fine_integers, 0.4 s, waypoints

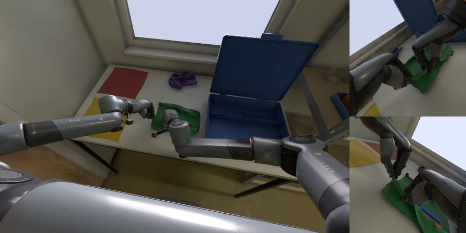R 497 127 841, 15 24 -96, 95 25 21, 0, tips 17 38 125, 24 50 125, 6 49 125, -13 48 121. L 507 199 864, 5 -25 -97, -85 49 -17, 0, tips 15 -43 123, 24 -50 125, 6 -49 126, -13 -47 121. Base. Head 10 56. Camera 120 12 1476, 55 10 -83, 17 -99 0
49663,12691,84093,-18579,-24583,-4491,0,1678,3833,12456,2373,5007,12481,560,4886,12538,-1261,4758,12107,50724,19865,86402,14943,-26393,3765,0,1518,-4263,12271,2376,-5036,12479,560,-4886,12552,-1261,-4749,12063,0,0,0,1731,9781

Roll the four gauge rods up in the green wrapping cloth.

49699,12736,84067,-18601,-24623,-4589,0,2072,6848,11086,2180,3193,11708,560,3998,12083,-1305,4745,12108,50726,19907,86421,14930,-26398,3763,0,2064,-6601,11109,2281,-3487,11776,560,-3942,12021,-1219,-4813,12048,-1,1,3,1724,9783
